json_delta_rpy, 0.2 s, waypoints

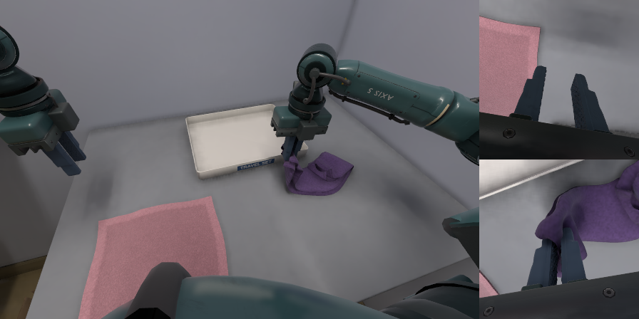R 426 -250 913, 0 7 -100, -12 -99 -7, 6. L 469 193 978, 1 -1 -100, 100 -5 1, 29. Base. Head -17 45. Camera 107 -24 1263, 68 -21 -70, -30 -96 0

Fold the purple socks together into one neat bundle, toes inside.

{"right": {"position": {"x": -2.7, "y": -92.9, "z": -4.7}, "rotation": {"roll": 12.1, "pitch": -0.8, "yaw": 21.1}}, "left": {"position": {"x": 0.2, "y": -0.9, "z": -0.7}, "rotation": {"roll": 0.1, "pitch": 0.0, "yaw": 0.2}}, "base": {"forward": 0.2, "left": -0.1, "turn_left": 0.0}, "head": {"pan": -0.1, "tilt": -0.1}}
